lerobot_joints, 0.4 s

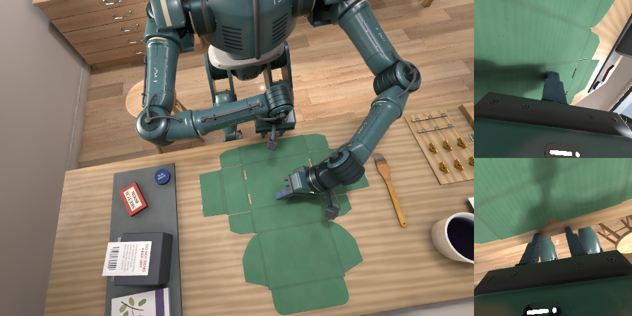R joints 77 15 -85 108 87 -94 98, 323 11 13, -14 1 -99, -8 -100 0, 46. L joints 68 24 -71 77 -83 64 -138, 528 -12 15, -1 -65 -76, -2 -76 65, 0. Torso joints 287. Base. Camera 680 -101 680, -40 -2 -91, 16 98 -9
{"right_j1.pos": 77.0, "right_j2.pos": 15.1, "right_j3.pos": -85.2, "right_j4.pos": 108.2, "right_j5.pos": 86.9, "right_j6.pos": -94.3, "right_j7.pos": 97.6, "right_grip.pos": 41, "left_j1.pos": 67.7, "left_j2.pos": 24.2, "left_j3.pos": -71.3, "left_j4.pos": 77.4, "left_j5.pos": -83.1, "left_j6.pos": 64.3, "left_j7.pos": -137.9, "left_grip.pos": 0, "t1.pos": 287.0, "forward.pos": 0.0, "left.pos": 0.0, "turn_left.pos": 0.0}

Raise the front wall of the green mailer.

{"right_j1.pos": 77.4, "right_j2.pos": 15.7, "right_j3.pos": -85.1, "right_j4.pos": 105.5, "right_j5.pos": 86.9, "right_j6.pos": -94.8, "right_j7.pos": 93.7, "right_grip.pos": 41, "left_j1.pos": 66.9, "left_j2.pos": 23.3, "left_j3.pos": -72.6, "left_j4.pos": 75.8, "left_j5.pos": -84.0, "left_j6.pos": 64.6, "left_j7.pos": -138.2, "left_grip.pos": 0, "t1.pos": 285.7, "forward.pos": 0.1, "left.pos": 0.0, "turn_left.pos": 0.0}
